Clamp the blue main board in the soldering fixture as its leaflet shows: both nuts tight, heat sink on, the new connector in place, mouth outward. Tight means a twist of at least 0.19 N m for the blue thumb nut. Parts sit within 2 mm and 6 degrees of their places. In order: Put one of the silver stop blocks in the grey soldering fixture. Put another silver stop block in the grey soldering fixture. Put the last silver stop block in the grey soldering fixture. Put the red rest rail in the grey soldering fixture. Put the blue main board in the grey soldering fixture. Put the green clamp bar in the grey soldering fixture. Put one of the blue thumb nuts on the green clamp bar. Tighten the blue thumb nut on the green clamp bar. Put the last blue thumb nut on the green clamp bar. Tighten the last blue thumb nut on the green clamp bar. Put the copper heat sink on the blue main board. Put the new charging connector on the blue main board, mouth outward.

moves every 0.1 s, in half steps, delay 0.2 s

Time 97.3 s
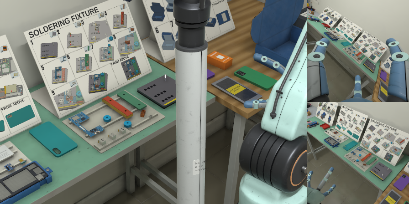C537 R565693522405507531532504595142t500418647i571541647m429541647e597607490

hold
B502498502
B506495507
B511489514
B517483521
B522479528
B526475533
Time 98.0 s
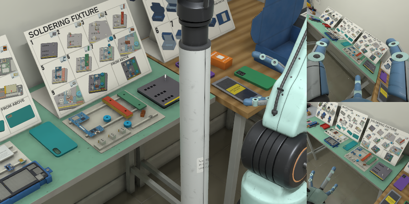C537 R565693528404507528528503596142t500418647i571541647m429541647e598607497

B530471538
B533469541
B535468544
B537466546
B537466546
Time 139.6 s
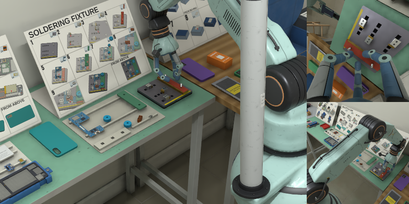C537 R517749624528592472439539569025t500479647i518511646m482510647e537641582

R500490500
R500484500
R500488500
hold
hold
hold
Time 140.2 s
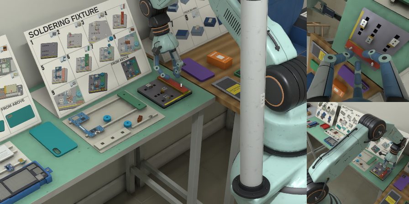C537 R517747624528592472439539569025t500479647i518511646m482510647e537639581

Rt500495502i504502502m496502501
Rt500473505i523513505m477514504
Rt500442499i552530499m448530499
Rt500428485i565537486m435538486
Rt500440477i557533477m444533477
Rt500466480
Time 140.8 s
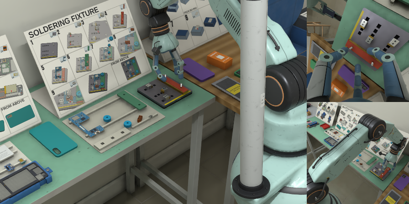C537 R517747624528592472439539569102t500439651i550529651m449529651e537639581

Rt500485490
Rt500490492
Rm498501498
hold
R492500494500496500500t500506504i495497503m505497503
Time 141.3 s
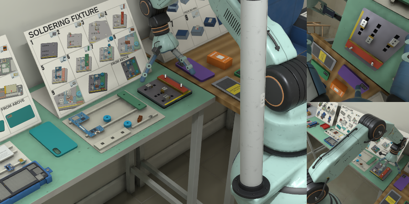C537 R517747624528592472439539569142t500391628i595555629m406555629e537639581

R471500478502484502500
R445500457504468504500t500508506i493496504m505497503
R418498437504448506500t500505505m505497504
R401498424504430508500t500511509i489494508m506496505
R397500420503424510500i495497504m504497504
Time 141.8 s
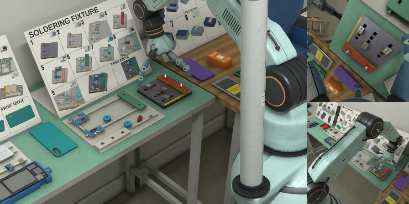C537 R508747618530593479427536558142t500398633i589551633m412551634e530636574

R397500420501422512500t500512508i490494508m510494508
R399500422499424512500t500502500i498499501m503498502
R395498420499422512500t500504501i494496503m507496504
R397500424497424512500t500502502i497498503m505497504
R401502426495428512500t500501502i499499502m503498503
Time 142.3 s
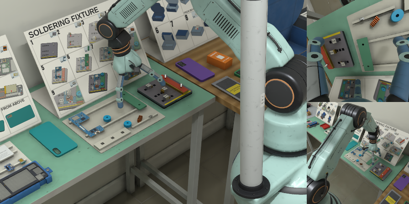C537 R479747596527596503404527493142t500410641i580546640m421546641e518632556

R410506431495432510500t500501501i499500501m502499502
R424510440494444506500t500504502i496498503m503498502
R447518459496466504500t500503501i495497503m506497503
R469522476496484504500t500499500i500500501m502499501
R483514489498494502500t500501500i497498501m504498501
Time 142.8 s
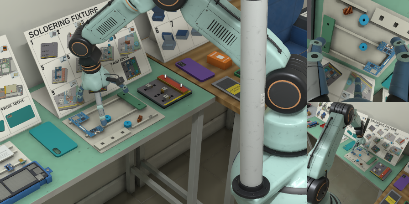C537 R455749578515598512424519437142t500413644i576544643m425543644e510635546

Rt500499500i499500501m499501500
Rt500503501i495497502m503498501
Rt500501501i500500501m498501499
R502504502i501500500
R502514500
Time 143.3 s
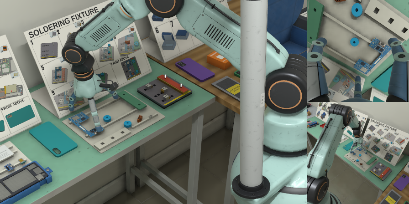C537 R452751576513598512427518434142t500414644i572542646m429541646e509637545

R502524500500500502500i500500499
R500526500
R500520500
R500510500
hold
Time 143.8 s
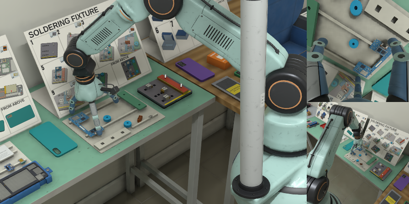C537 R452756576513599512427517434142t500415645i573542645m427542645e507639546

hold
hold
R500502500
hold
R500502500
R500504500
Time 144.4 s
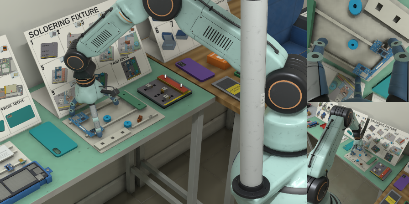C537 R452757576512599512427517434142t500415645i573542645m427542645e507640546

hold
R500502500
R500502500
R500504500
hold
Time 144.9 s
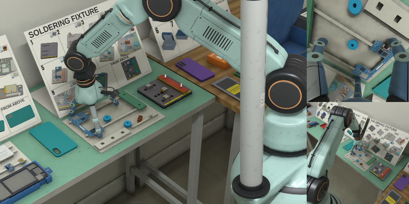C537 R452758576512599512427517434142t500415645i573542645m427542645e507640546

R500500500
hold
Ri500500501
hold
Rm499500500
hold
Rt500502501i497499501
R500500498t500504502i496498502m502499501
Rt500507503i492495504m506497503
R498500498i493496503
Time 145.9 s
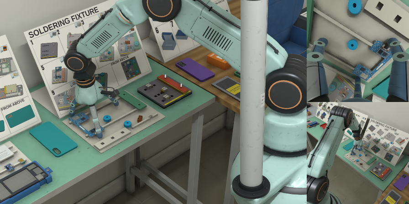C537 R452758576512599511427517434142t500417646i573542646m426542645e507640546

Rt500504501i492496503m506497502
R498502500t500503501i493497502m505498502
R498502500i493497502m505498502
Rt500502500m504498502
hold
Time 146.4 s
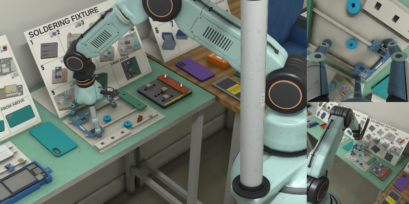C537 R452757575512599511427517434140t500423649i569539648m431539647e507640546

Ri494498502m504498502
R500504500t500501500m505498502
Ri493497501
Rt500501500
R500502502
R500500502t500501500m506498502
R500494500
R500486500
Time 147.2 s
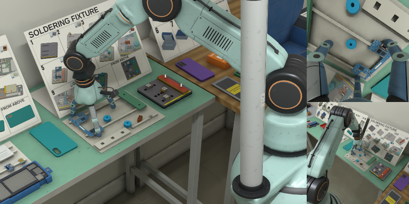C537 R452757575512599511427516434136t500426648i566537647m431538648e507640546

R500484500
hold
hold
hold
hold
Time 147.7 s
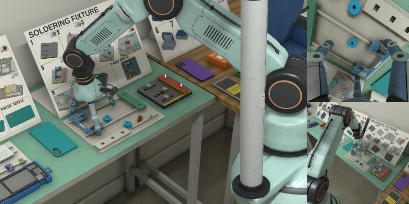C537 R452755575512599512427517434135t500427648i566536647m431538648e508639545

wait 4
R513480511
R531464524
R557466543502500498500
R578480558
R586490565502500498500
